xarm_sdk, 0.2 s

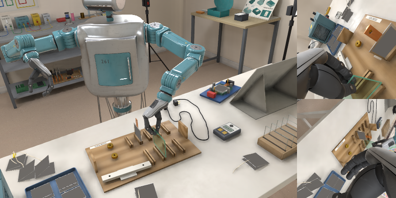R 498 -275 272, 69 -20 -69, -11 92 -37, 40, tips 15 20 124, 24 75 125, 6 75 125. L 607 223 115, 23 12 -96, -45 90 0, 0, tips 16 -40 124, 24 -53 125, 7 -53 125. Base. Camera 1496 242 785, -87 -4 -50, -1 100 -6
right.set_servo_cartesian([498.2, -275.5, 272.1, -151.7, 38.1, -154.8])
right.set_gripper_position(355)
right.move_thumb(15.1, 19.5, 124.5)
right.move_index(23.8, 74.5, 125.5)
right.move_middle(6.5, 74.7, 125.4)
left.set_servo_cartesian([607.2, 223.0, 115.2, 179.8, 15.3, -153.6])
left.set_gripper_position(0)
left.move_thumb(15.6, -39.8, 123.9)
left.move_index(23.6, -52.6, 125.3)
left.move_middle(7.3, -52.6, 125.1)
base.move(0.0, 0.0, 0.0)

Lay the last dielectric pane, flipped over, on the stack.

right.set_servo_cartesian([498.1, -275.5, 272.2, -151.7, 38.1, -154.8])
right.move_thumb(15.3, 19.6, 124.5)
right.move_index(23.8, 73.9, 125.4)
right.move_middle(6.5, 74.1, 125.3)
left.set_servo_cartesian([602.3, 228.6, 138.2, 179.0, 17.9, -156.6])
left.move_thumb(17.3, -55.9, 117.9)
left.move_index(21.7, -45.0, 121.6)
left.move_middle(5.4, -45.0, 120.8)
base.move(-0.1, 0.1, 0.0)
